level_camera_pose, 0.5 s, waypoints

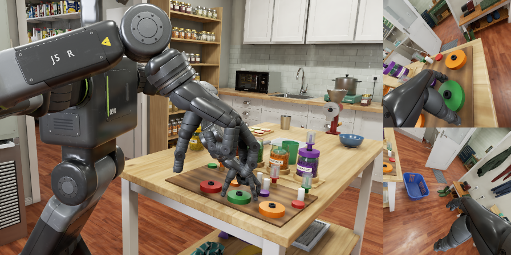R 37 165 471, 0 100 0, 100 0 1, 91, tips 15 -6 124, 24 100 125, 6 100 125, -10 41 66, -21 39 60. L 179 454 1007, 0 100 0, -99 0 14, 96, tips 15 9 124, 24 -103 125, 7 -102 125, -10 -40 66, -21 -39 60. Base. Camera 480, 1 21 98, 100 -3 0
R509541368500600500600500501091t500500500i500500500m500500500r500500500l500500500 L545613502500600500401500514096t500500500i500500500m500500500r500500500l500500500 B500500500

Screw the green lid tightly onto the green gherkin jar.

L545613502500600500401500514076t500488500i500507500m500512500r500500499
